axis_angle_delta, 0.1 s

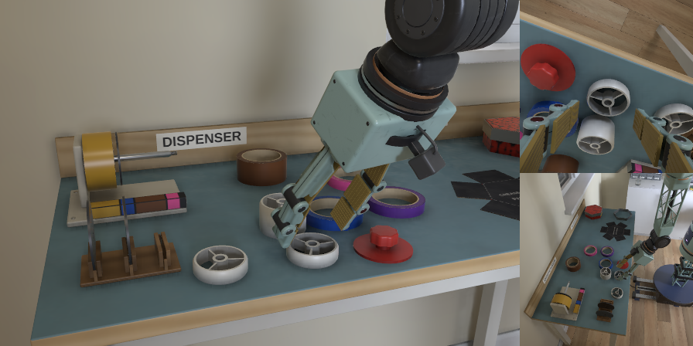R 616 402 58, 52 12 -84, -23 97 0, 89. Camera 52 663 350, 90 -28 -34, -30 -95 0

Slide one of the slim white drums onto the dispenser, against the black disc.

position: 0.4 0.1 -2.0; rotation: 0.73 -0.63 0.25 0.4
